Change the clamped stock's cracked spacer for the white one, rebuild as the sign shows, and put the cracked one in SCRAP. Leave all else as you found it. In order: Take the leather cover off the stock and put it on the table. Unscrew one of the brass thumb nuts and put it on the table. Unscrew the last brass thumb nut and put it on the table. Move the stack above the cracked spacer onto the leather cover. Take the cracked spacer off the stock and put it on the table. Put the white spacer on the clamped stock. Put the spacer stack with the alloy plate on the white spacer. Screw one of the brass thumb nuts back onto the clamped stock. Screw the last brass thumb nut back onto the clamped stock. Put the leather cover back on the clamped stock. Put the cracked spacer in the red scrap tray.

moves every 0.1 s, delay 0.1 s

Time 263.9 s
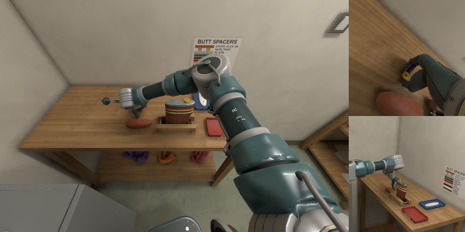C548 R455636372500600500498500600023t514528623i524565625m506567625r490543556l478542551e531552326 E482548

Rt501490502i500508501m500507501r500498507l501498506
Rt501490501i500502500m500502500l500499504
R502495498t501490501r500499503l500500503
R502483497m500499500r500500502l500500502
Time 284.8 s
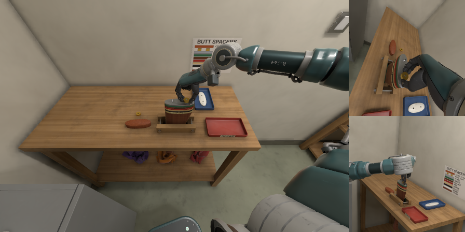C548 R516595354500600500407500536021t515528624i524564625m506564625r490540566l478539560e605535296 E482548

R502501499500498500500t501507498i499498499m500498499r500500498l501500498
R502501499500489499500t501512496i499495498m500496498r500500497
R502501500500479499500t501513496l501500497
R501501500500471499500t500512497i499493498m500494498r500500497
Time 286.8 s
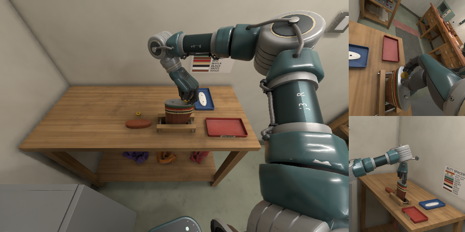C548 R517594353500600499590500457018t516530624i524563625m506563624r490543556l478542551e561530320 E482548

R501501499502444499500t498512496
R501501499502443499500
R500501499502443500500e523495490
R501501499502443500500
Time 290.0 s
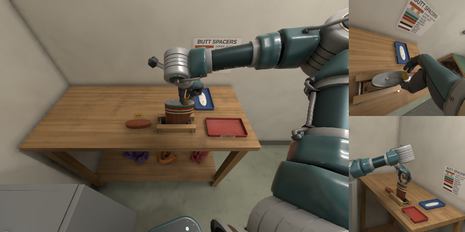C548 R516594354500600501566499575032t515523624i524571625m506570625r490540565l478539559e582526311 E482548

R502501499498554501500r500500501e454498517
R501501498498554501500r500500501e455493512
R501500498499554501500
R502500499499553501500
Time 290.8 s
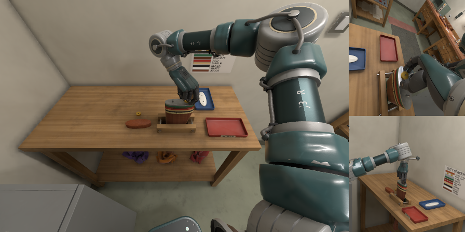C548 R517594354500600500574500433032t515523624i524571625m506570625r490540566l478539559e560527319 E482548

R502501498500554501500e503509503
R503501499500554501500
R502501499500553501500t500502500i500499500m500498500
R502501499500553501500t500504500i500497500m500496500
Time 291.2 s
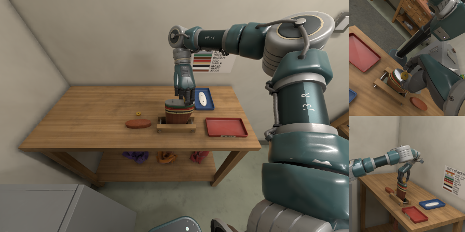C548 R516594354501600501505501400032t515523624i524571625m506570625r490540566l478539559e565530319 E482548

R502501499499550501500
R502501499500531501500t500503500i500497500m500496500
R502501499500511501500t500503500i500497500m500496500
Ri500497500
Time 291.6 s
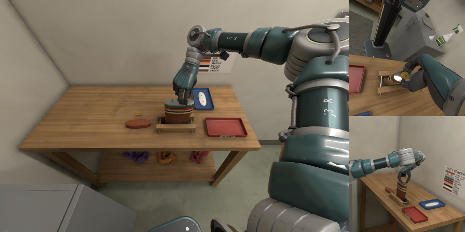C548 R516594354501600500450500413024t515527624i524567625m506565625r490540566l478539559e577531315 E482548

Rt500503500i500497500
R502501498501496500500t500501500i500501500m500499500
R502501498501479500500t500506499i499499500m500497499r500500499l501500499
R501501498501461500500t501511497i499496499m500495498r500500497l501500497
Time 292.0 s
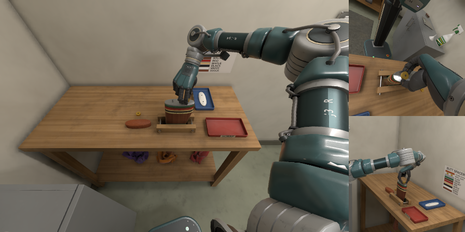C548 R516594354500600501455501411022t515528624i524565625m506564625r490540566l478539559e578532315 E482548

R500501499500451499500t501513496m500494497
R501500498500449498500t500513497i500494499m500493498r500500497
R502500497500449499500t500512497r500500497l500500498
R502500498500449499500i499493498l500500498e470496506
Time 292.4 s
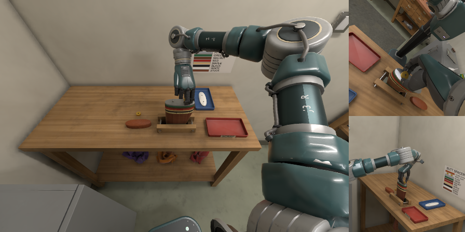C548 R516594353500600501523500403018t516531624i524565625m506562625r490540563l479539556e566532319 E482548

R502500498501449499500r500500497l500501498
R501500499501449499500t499508498i499496499m500497499r500500497l501501498e482492501
R501501499501449499500t499509498l500501498e485484497
R501501499501449499500r500501498l500501498
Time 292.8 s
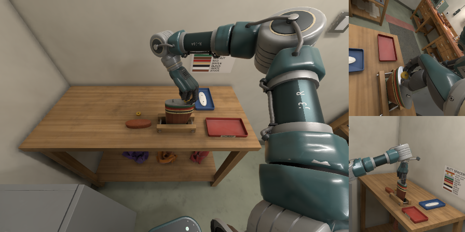C548 R517594353500600501588500453018t516530624i523564625m506562625r491540559l479540553e560526319 E482548

R501501499501450499500t499510497m500496498l500501498
R501501499500450499500t500511497i499494499m500495498r499501498e507493495
R501501499500449499500t500512496i499493498m500493497r499501499l500501499
R501501499501449499500
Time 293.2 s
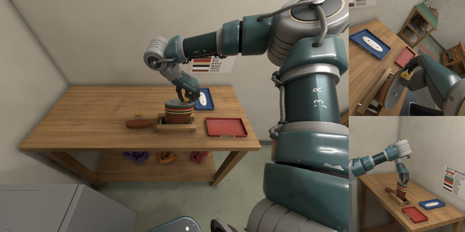C548 R517594354500600500599500516018t515531624i523564626m506563625r490541557l479541552e564522317 E482548

R501501499501450500500r500502499
R501501499501453500500
R500499499501470500500
R500498499
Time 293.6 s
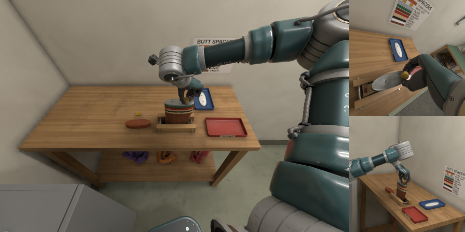C548 R516595354500600501566500575018t514531624i523564625m507563625r490543556l478542551e577522312 E482548

R500497499500499500500t502510497i500495498m499494498
R500496499t502511497
Rt503512497i499494498m500493497
R501498499
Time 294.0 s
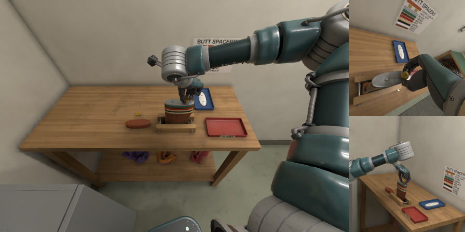C548 R516594354500600500563500578018t514531624i524564625m506563625r490543556l478542551e579522310 E482548

Rm500492497
hold
R500497500
R498487500500499500500
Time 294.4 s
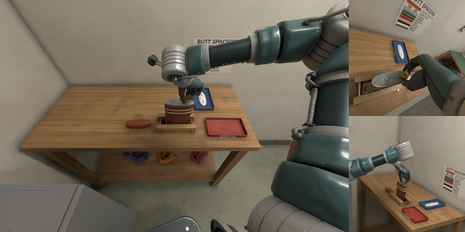C548 R516593353500600500563500578018t515531624i523565625m506563625r490543556l478542551e579522310 E482548

R492477502500496500500
R475481509500492500500
R459491516500488500500t500507498i499495499m500496499
R450498519500486500500
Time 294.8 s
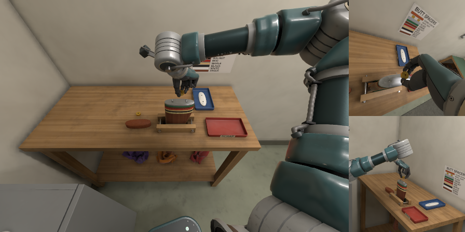C548 R509586357500600500555499583018t516531624i523564625m506562625r490543556l478542551e576520311 E482548

R449500519500486500500t500508498
R451503518500486500500t500510497m500495497
R452506517501485501500t500512496i500494498m500494497
R455516517501485501500
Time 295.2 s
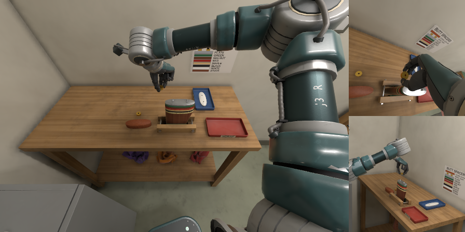C548 R487587365501600500536500593018t516530624i523564625m506562625r490543556l478542551e560520316 E482548

R460528515501485501500
R471541511500486501500t500512497
R482550507500486501500e479527511
R491554504501486501500e486529510
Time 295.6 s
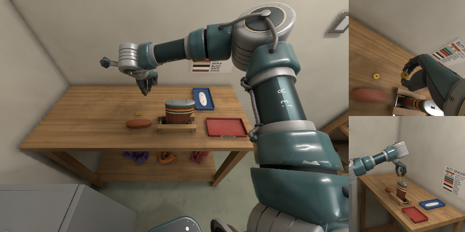C548 R470603371501600500512500599018t515530624i524564625m506562625r490543556l478542551e546529322 E482548

R497556501501487501500
R501557499500491500500
R502555499500496500500
R502545499
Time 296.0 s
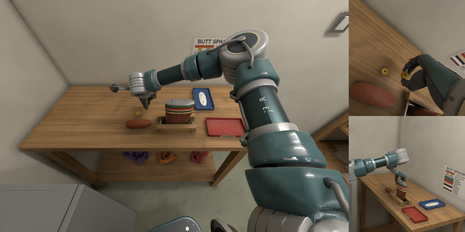C548 R469626372501600500498500600017t515530624i524564625m506562625r490543556l478542551e544542325 E482548

R502534499t501510498m500495499
R502521499t501511497
R502513498t501508498i499496499m500496499
hold
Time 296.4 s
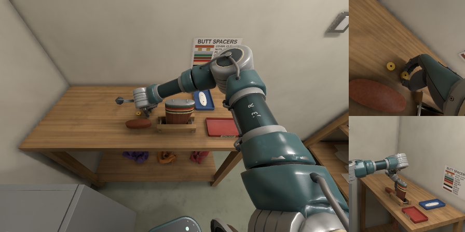C548 R469636372500600501498500600018t515530624i524564625m506562625r490543556l478542551e542548326 E482548

Rt501509498
Rt501510497i499495498m500495497
Rt501511496i499494498m500494497
Rt501509498i499495499m500495498
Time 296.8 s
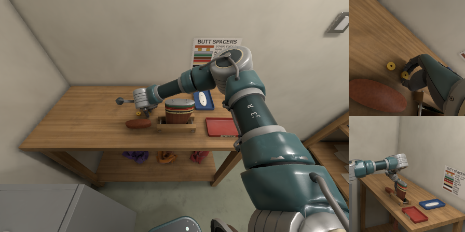C548 R469636372500600500498500600018t515531624i524564625m506562625r490543556l478542551e542548327 E482548

R502503499t500503500i500498500m500498500
Rt500499500i500501500m500501500
R502503499500500500500t500499500i500502500m500501500
Rt500498500i500502500m500502500
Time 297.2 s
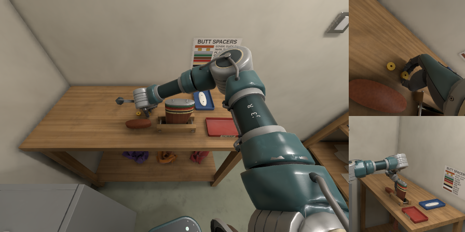C548 R469636373500600500498500600020t515530624i524565625m506563625r490543556l478542551e542548327 E482548

Rt500497500i500502500m500503500
Rt500493500i500505500m500508500r500499501l500499501
Rt500491500i500506500m500510500r500497503l500500503
Rt500490501i500506500m500509500r500498506l500499504
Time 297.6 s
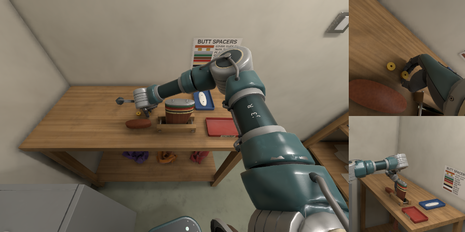C548 R469636373500600500498500600026t515528623i524569625m506568625r490542557l478542552e542548327 E482548

Rt500491502i500505501m500507501r500499504l501498506
R502501498t500492502r500500503
R502490498t500495501i500499500m500501500r500500505l501498504
R502477497t500503500m500498500
